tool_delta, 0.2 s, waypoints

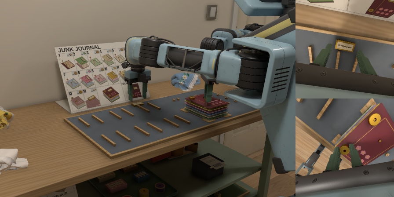R 255 412 1247, 0 100 0, -6 0 100, 24. L -34 460 1391, 1 100 -2, 84 0 54, 62. Base. Camera 514, 1 32 95, 100 -3 0

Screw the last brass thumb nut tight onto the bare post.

R500500512500500500476 L500500500
